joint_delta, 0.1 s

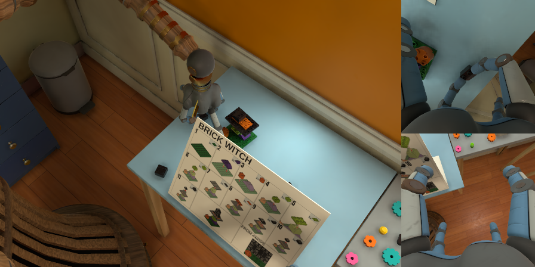R joints 26 16 0 122 19 -112 101, 646 -416 236, 49 9 -87, -36 -89 -29, 195, tips 0 -110 179, 109 0 179, 0 109 179, -109 0 179. L joints 54 73 -118 99 67 -66 71, 615 284 10, 0 0 -100, -95 -30 0, 26, tips 0 23 162, 141 0 162, 0 -22 162, -139 0 164. Torso joints 424. Base. Camera 460 -470 1198, 10 50 -86, 97 -22 -2

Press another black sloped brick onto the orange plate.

L503506505510503494502485t500484489i492500506m500524481r506500505 B500500500
